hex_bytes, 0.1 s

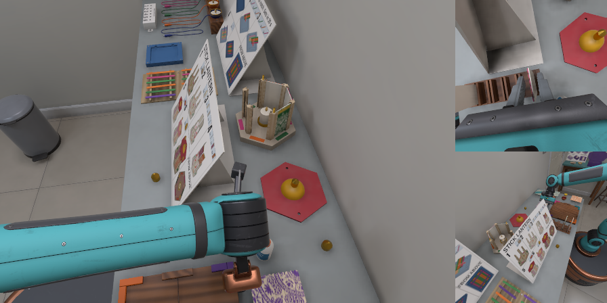R -7 586 282, -7 86 51, 99 0 14, 25. Base. Camera 700, -2 79 61, 100 2 0

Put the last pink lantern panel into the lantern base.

800802806800800800FFC800800800
